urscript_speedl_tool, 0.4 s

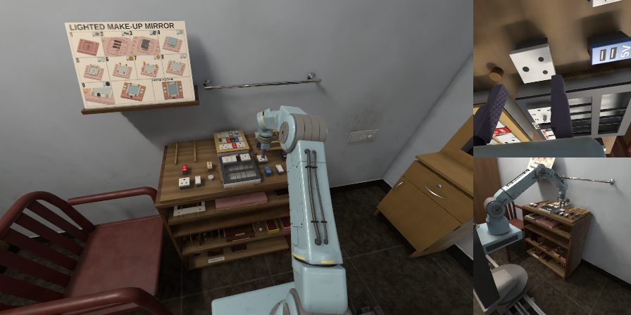R 129 573 708, -1 100 0, 20 1 -98, 53. Base. Head -11 40. Camera 1437, 0 64 77, 100 0 0

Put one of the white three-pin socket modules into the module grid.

speedl(in_tool([0.016, 0.001, 0.002, 0.00, 0.00, 0.00]), a=5)
rq_move(68)
set_base([0.000, 0.000, 0.000])
set_head([0.00, 0.00])
